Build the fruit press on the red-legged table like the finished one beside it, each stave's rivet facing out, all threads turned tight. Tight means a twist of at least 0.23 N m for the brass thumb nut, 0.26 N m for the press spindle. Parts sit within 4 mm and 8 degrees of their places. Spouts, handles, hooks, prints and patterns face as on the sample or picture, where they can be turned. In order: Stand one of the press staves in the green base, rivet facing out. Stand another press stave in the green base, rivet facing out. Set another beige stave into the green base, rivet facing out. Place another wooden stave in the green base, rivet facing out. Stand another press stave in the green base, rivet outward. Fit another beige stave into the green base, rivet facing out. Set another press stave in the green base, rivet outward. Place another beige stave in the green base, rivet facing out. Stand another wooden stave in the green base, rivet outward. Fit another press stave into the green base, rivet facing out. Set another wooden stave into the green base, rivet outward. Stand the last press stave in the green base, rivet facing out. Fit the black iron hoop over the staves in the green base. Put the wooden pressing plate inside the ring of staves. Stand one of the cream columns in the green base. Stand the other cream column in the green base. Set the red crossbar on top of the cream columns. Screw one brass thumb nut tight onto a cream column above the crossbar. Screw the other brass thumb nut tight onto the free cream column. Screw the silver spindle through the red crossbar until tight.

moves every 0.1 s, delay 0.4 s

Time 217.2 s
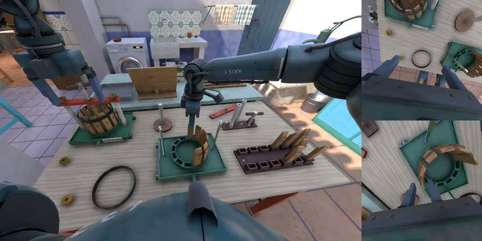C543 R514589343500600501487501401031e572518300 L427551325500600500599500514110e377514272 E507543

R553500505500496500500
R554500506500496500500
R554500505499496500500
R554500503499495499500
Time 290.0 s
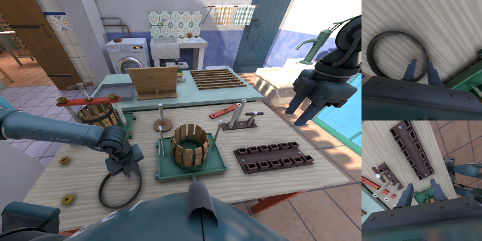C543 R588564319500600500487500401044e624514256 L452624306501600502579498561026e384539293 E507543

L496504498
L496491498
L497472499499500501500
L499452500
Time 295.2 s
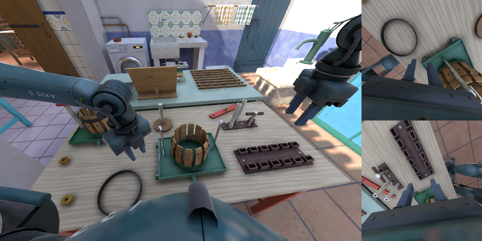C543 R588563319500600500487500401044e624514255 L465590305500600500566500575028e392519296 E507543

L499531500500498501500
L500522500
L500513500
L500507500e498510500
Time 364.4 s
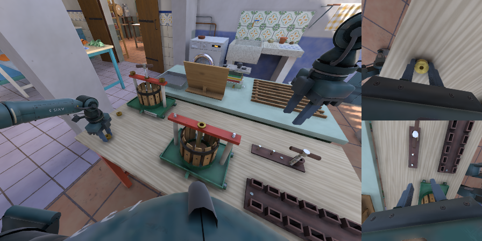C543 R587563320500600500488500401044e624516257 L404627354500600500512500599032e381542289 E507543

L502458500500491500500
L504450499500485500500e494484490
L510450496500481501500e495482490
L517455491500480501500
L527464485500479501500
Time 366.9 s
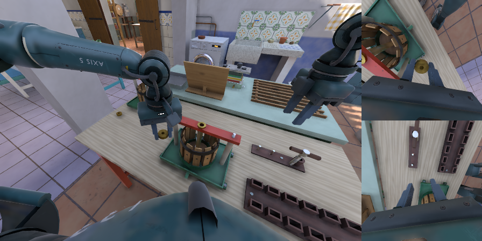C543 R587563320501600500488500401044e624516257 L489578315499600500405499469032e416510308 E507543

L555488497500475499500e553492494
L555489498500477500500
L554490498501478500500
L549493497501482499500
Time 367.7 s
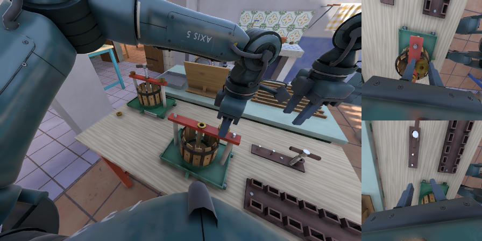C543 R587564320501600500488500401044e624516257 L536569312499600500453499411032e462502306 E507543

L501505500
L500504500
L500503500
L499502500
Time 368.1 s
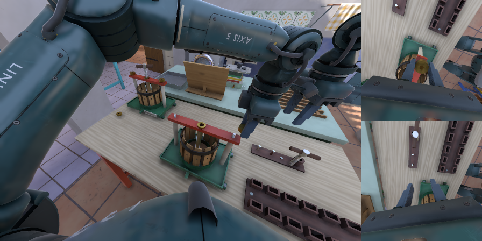C543 R587564320500600500488500401044e624516257 L548569311500600500467500406032e474504303 E507543

hold
hold
hold
L499500501
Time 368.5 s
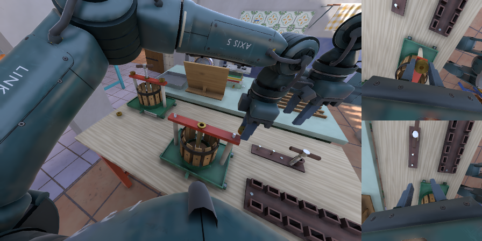C543 R587564320500600500488500401044e624516257 L549571311500600500467500406032e475505303 E507543

L497500502
L496500502
L495500502
L495500502
L495500502
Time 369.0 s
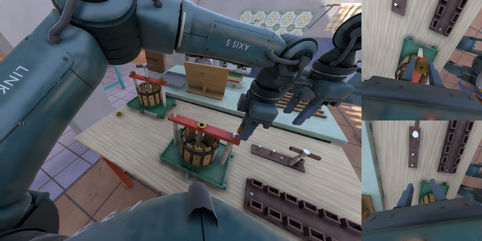C543 R587564320500600500488500401044e624516257 L548571311500600500467500406032e474505303 E507543

L495501502
L495501502
L495500502
L496500502
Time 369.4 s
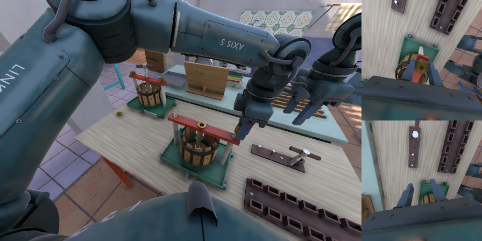C543 R587564320500600500488500401044e624516257 L546571312500600500467500406032e473504304 E507543

L497501501
hold
L499501500
L500501500
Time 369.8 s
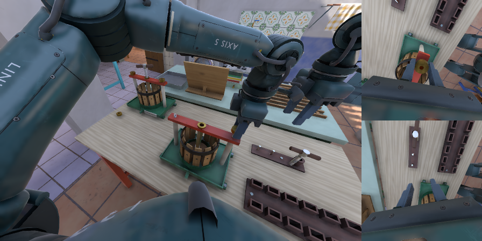C543 R587564320500600500488500401044e624516257 L544572313500600500467500406032e471504305 E507543

L500503500
L500504500
L500505499
L500506499
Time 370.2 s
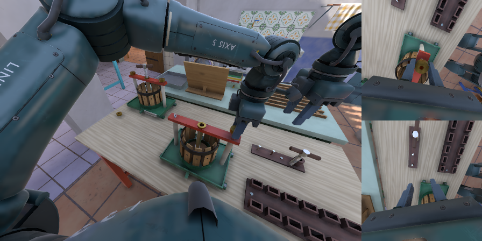C543 R587564320500600500488500401044e624516257 L543572313500600500467500406032e470504305 E507543

L500507499
L500500500
hold
hold
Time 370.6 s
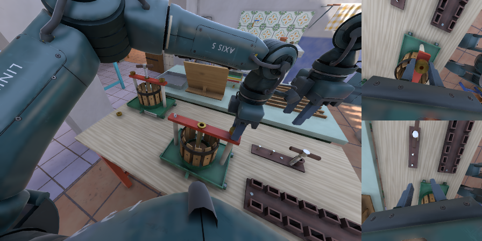C543 R587564320500600500488500401044e624516257 L543574313500600500467500406032e470505305 E507543

hold
hold
hold
hold
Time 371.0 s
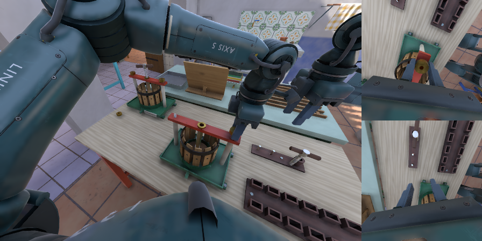C543 R587564320500600500488500401044e624516257 L543574313500600500467500406032e470505305 E507543

L500502500
L500504500
L500506500
L499509499
L499511499500500500500
L500500500
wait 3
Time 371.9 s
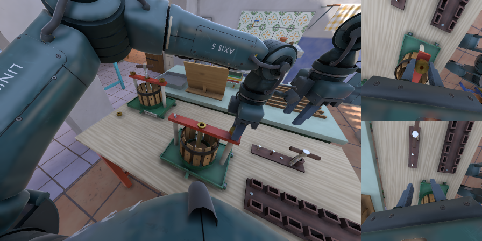C543 R587563320501600500488501401044e625516257 L544574313501600501467501406032e470505306 E507543

hold
hold
hold
L499501500
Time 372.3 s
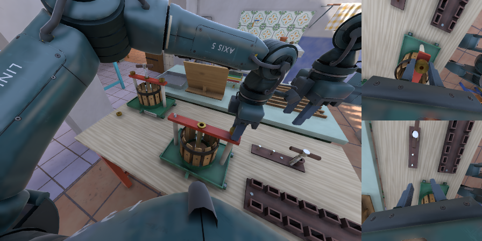C543 R587564320500600500488500401044e624516257 L543574313500600500467500406032e470505305 E507543

L499503500
L499504500
L499504500
hold
L499501500
L499503500
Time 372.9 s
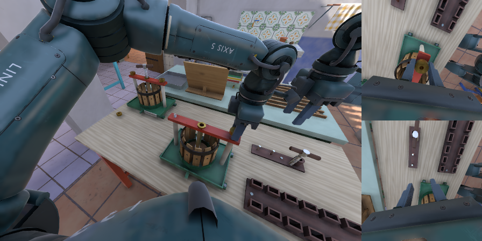C543 R587563320500600500488500401044e624516257 L543574313501600500467501406032e470505306 E507543

L499504500
L499504500
L499504500
hold
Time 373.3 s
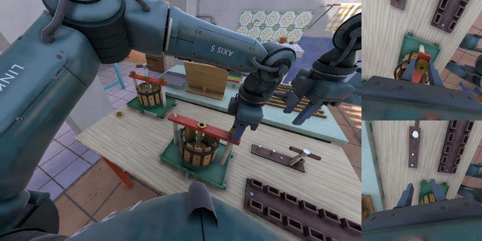C543 R587564320500600500488500401044e624516257 L544575313501600500467501406032e470505306 E507543

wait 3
L499504499
L498504499
L498503500
hold
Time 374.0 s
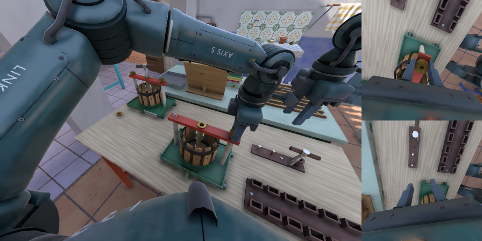C543 R587564320500600500488500401044e624516257 L544576313501600501467501406032e470505306 E507543

L498504501
L499504501
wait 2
L500503501
L501504500
hold
L500503499
hold
L500504498
hold
L499503497
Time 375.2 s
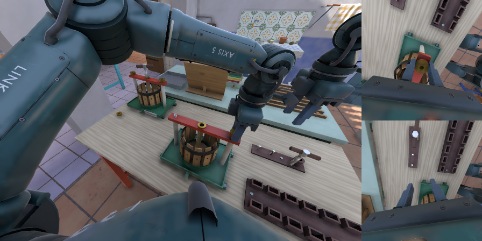C543 R587563320501600500488500401044e625516257 L544576313500600501467501406032e471506306 E507543

L498503497
L498504498
L497504498
hold
L496504498
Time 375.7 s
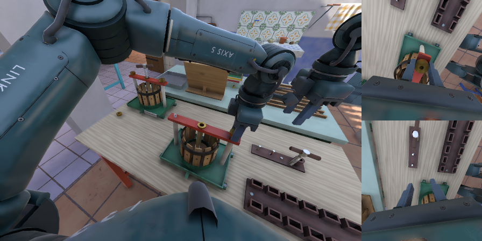C543 R587564320500600500488500401044e624516257 L544576313501600501467501406032e470505306 E507543

L496504500
hold
hold
L498504501
L499504502
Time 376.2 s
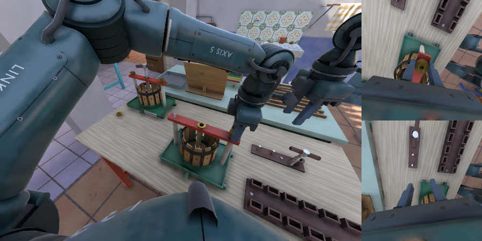C543 R587564320500600500488500401044e624516257 L543576313501600501467501406032e470505306 E507543

hold
L500504502
L501504502
L503504502
hold
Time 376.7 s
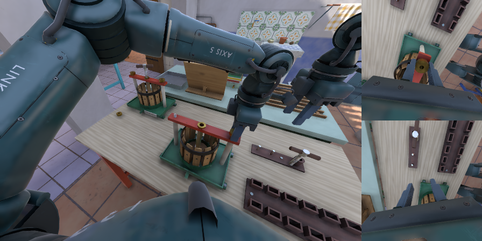C543 R587563320500600500488500401044e624516257 L543576313501600501467501406030e470505306 E507543

L504503502
L505503502
L506503501
L505503500
L503504499
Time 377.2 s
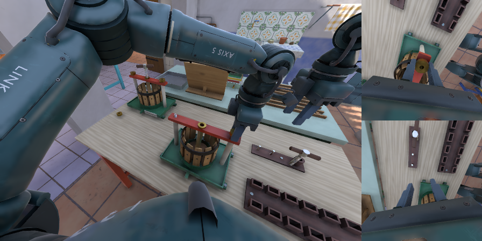C543 R587563320501600500488501401044e625516257 L544576313500600500467500406030e471506306 E507543

L501503498
L500503498
L499503498
L498503498
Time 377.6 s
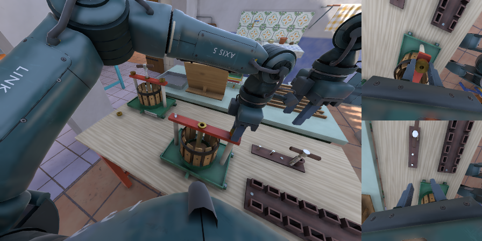C543 R587563320501600500488500401044e625516257 L544576313500600500467500406030e471506306 E507543

hold
L498504499
L499504500
L498504499
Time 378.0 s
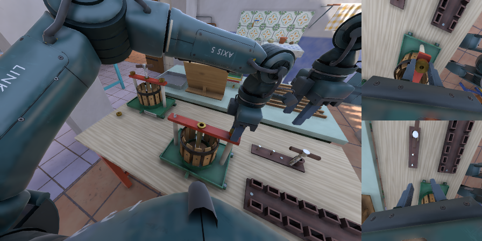C543 R587564320500600500488500401044e624516257 L543576313500600501467501406030e470505306 E507543

L498504498
L497504497
hold
L496504496
L495503495
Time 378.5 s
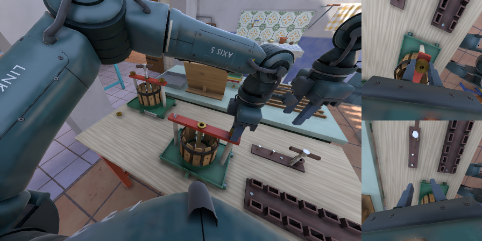C543 R587563320500600500488500401044e624516257 L543576313500600501467501406030e470505306 E507543

L500499500500500500500
hold
hold
hold
hold
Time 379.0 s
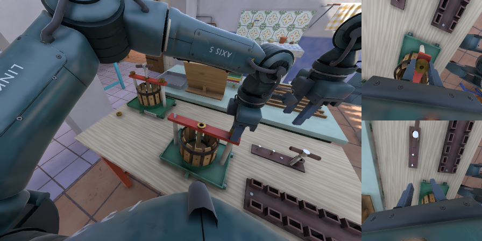C543 R587564320500600500488500401044e624516256 L543576313501600501467501406030e469505306 E507543

L499500500500522500500
L499500500499545500500
L499500500499555500500
L499500500499555500500
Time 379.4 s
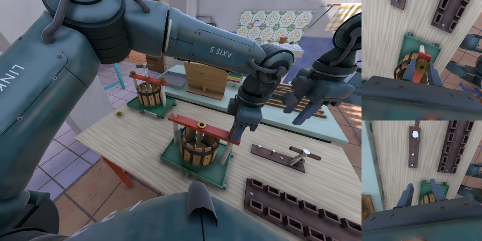C543 R587563320500600500488500401044e624516257 L543576313501600501467501406030e470505306 E507543

L500500500499555500500
L500500500499555500500
L500500500499555501500
L499500500498555501500
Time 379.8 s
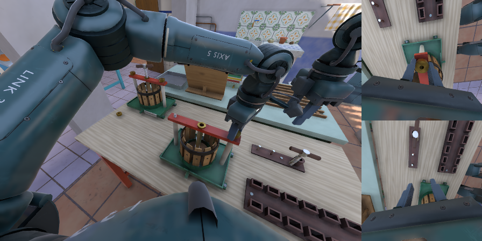C543 R587563320500600500488500401044e624516257 L543576313501600501425501434030e469509308 E507543

L499500500498555501500
L500500500498555501500
L500500500499555501500
L500500500499555500500
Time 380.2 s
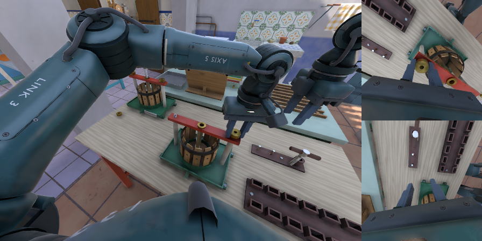C543 R587563320500600500488500401044e624516257 L544576313501600500402501519030e468514311 E507543

L500500500499556500500
L500500500499556501500
L500500500498555501500
L500500500498555501500
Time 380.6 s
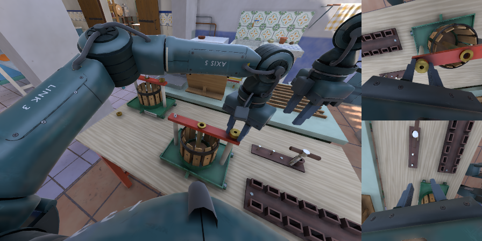C543 R587563320500600500488500401044e624516257 L543576313500600500446500584030e468519312 E507543

L500500500498555500500
L500500500498555500500
L500500500498555501500
L500500500498556501500
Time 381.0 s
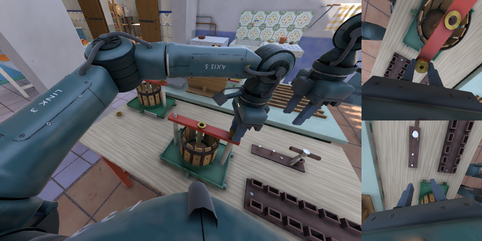C543 R587563320500600500488500401044e624516257 L543576313499600500523500597030e469522313 E507543

L500500500498556501500
L500500500498555502500
L500500500498555502500
L500500500498555502500
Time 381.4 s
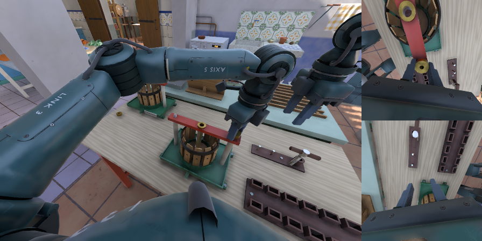C543 R587563320500600500488500401044e624516257 L543576313500600501581499559030e469525314 E507543

L500500500499555502500
L500500500499555501500
L500500500499556501500
L500500500500552501510
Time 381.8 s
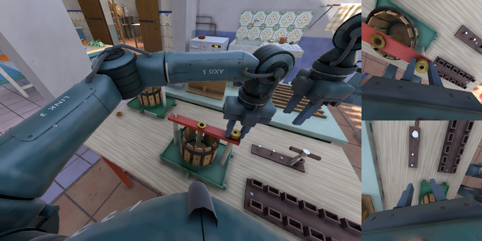C543 R587563320500600500488500401044e624516257 L543576313500600501596500472030e468527314 E507543

L500500500500533501500
hold
hold
L500500500500497500500
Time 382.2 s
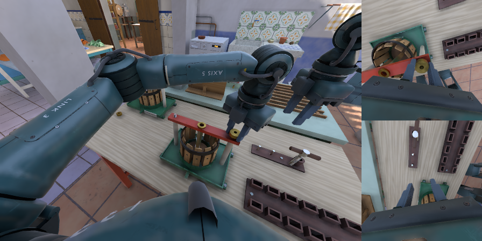C543 R587564320500600500488500401044e624516257 L543576313501600501546501411031e468529315 E507543

L500500500499479500500
L500500500499458500500
L500500500500448500500
L500500500500447500500
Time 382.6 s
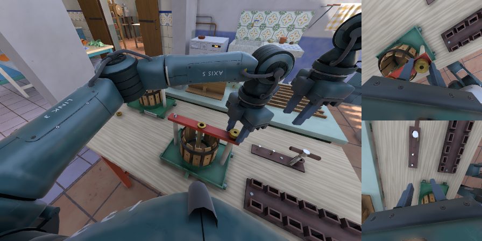C543 R587564320500600500488500401044e624516257 L543576313500600501528501404040e468530315 E507543

L500500500500446500500
L500500500501446500500
L500500500501446500500
L500500500500446500500e500493499
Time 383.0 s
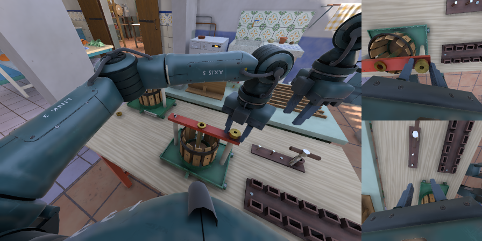C543 R587564320500600500488500401044e624516257 L543576313500600500577500436040e468529315 E507543

L500500500500446500500
L500500500501447500500
L500500500501447500500
L500500500501446500500
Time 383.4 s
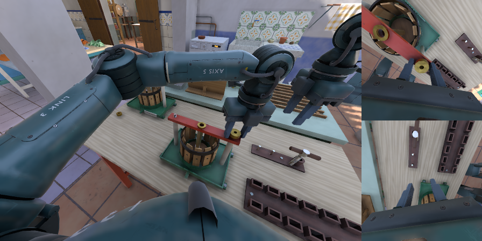C543 R587564320500600500488500401044e624516257 L543576313500600500600500510040e468527314 E507543

L500500500501446500500
L500500500500447500500
L500500500500447500500e500490497
L500500500501446500500
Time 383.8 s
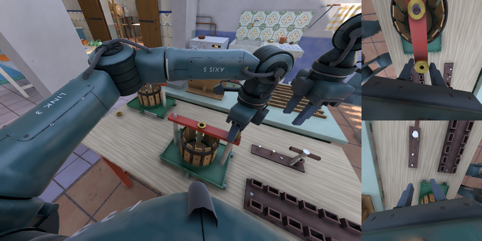C543 R587564320500600500488500401044e624516257 L543576313500600500564500577040e468525314 E507543

L500500500501446500500
L500500500501447500500
L499500500501447500500
L500499500501446500500
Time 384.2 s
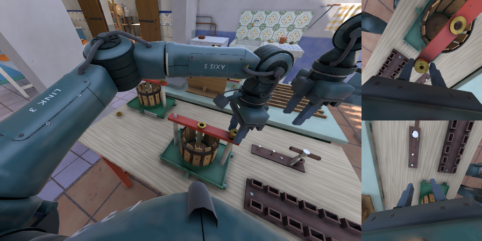C543 R587564320500600500488500401044e624516257 L543576313500600500490500600040e468521313 E507543

L500500500501446500500
L500500500500446500500
L500500500500447500500
L500500500501447500500
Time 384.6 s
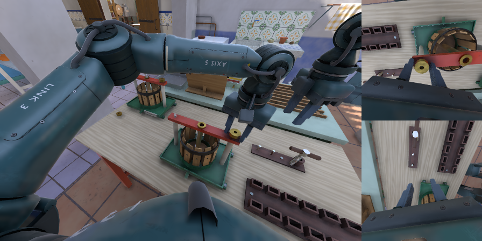C543 R587563320500600500488500401044e624516257 L543576313500600500423500564040e468518312 E507543

L500500500501446500500
L500500499501446500500
L500500500500446500500
L500500500500450500500
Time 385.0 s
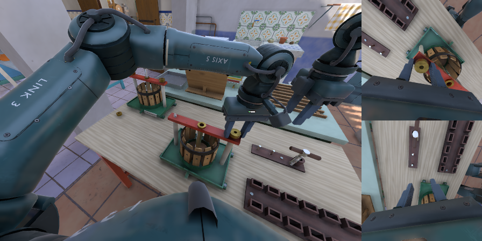C543 R587563320500600500488500401044e624516257 L543576313500600500400500491040e469514310 E507543

L500499500500468500500
hold
L500500500
hold
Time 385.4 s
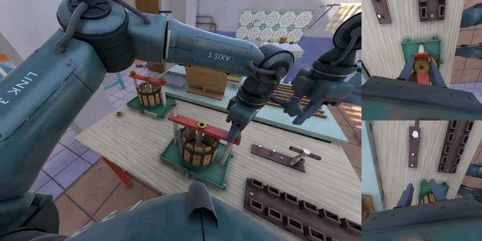C543 R587563320500600500488500401044e624516257 L543576313500600500429500429040e469510308 E507543

L500500500500500500460
hold
hold
L500500500
L500500500500504500500
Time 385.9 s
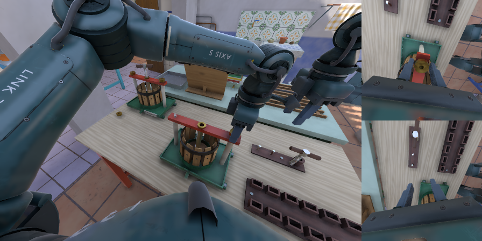C543 R587563320500600500488500401044e624516257 L543576313500600500452500412040e469508307 E507543

L500500500500522500500
L500500500500542500500
L500500500499552500500
L500500500499553500500
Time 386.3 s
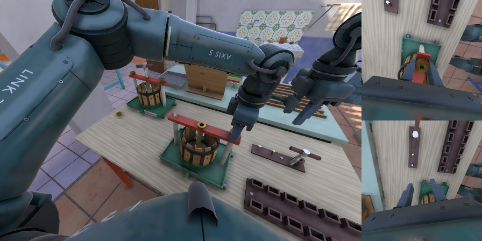C543 R587563320500600500488500401044e624516257 L543576313500600500452500412032e470508307 E507543

L500500501499553500500
L500500501499554500500
L500500501499554500500
L500500501500554500500
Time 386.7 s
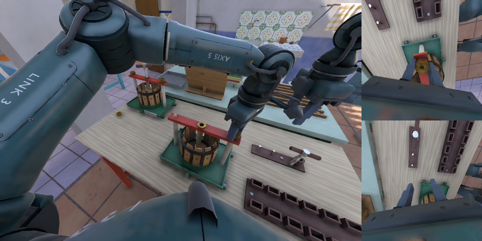C543 R587563320500600500488500401044e624516257 L543576313500600500415500447032e469511309 E507543

L500500501500554500500
L500500501499554500500
L500500501499553500500
L501500501499553500500
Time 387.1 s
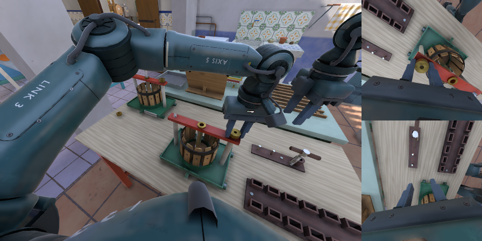C543 R587563320500600500488500401044e624516257 L543576313500600500401500512032e468516311 E507543

L500500501500554500500
L500500501499554499500
L501500501499554500500
L501500501499554500500
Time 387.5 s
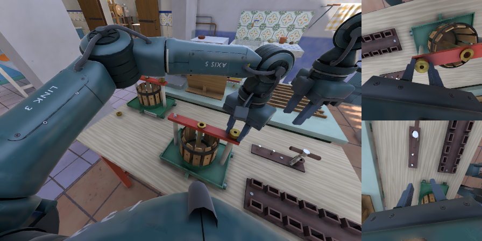C543 R587563320500600500488500401044e624516257 L544576313500600500439500579032e468520313 E507543

L501500501499554500500
L501500501498554500500
L501500501498554500500
L501500501498553500500
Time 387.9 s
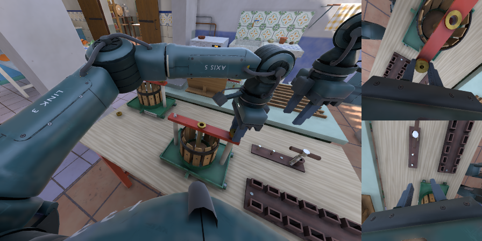C543 R587563320500600500488500401044e624516257 L544576313499600501523500597030e469523313 E507543

L501500501498553500500
L501500501498554501500
L501500501499554501500
L501500501499554501500
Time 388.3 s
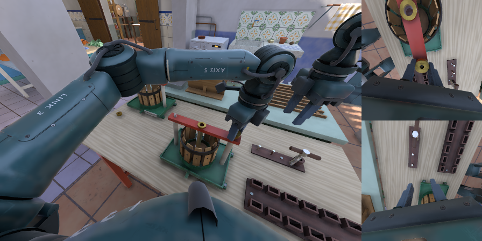C543 R587563320501600500488500401044e624516257 L544576313500600501580500561030e469526314 E507543

L501500501499554501500
L501500500499554501500
L501500500499554501500
L501500500499550501510
